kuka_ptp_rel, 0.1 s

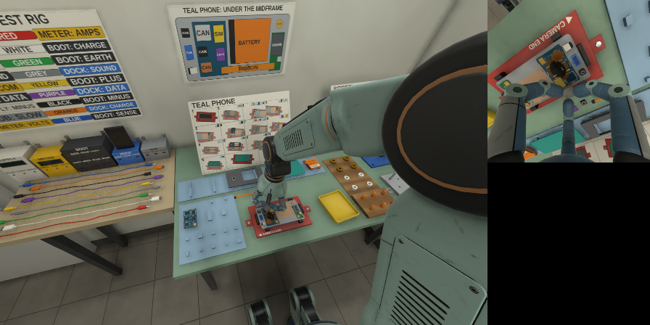R joints -3 6 121 2 41 -28, 367 26 847, 0 3 -100, 87 48 1, 18, tips 0 -18 132, 14 8 133, -14 8 133. Torso joints 145. Base. Head -14 46. Camera 62 190 1396, 68 -17 -72, -25 -97 0

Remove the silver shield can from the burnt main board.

PTP_REL {A1 1.84, A2 1.72, A3 -2.85, A4 0.46, A5 1.18, A6 -2.11}
GRIP(2.9)
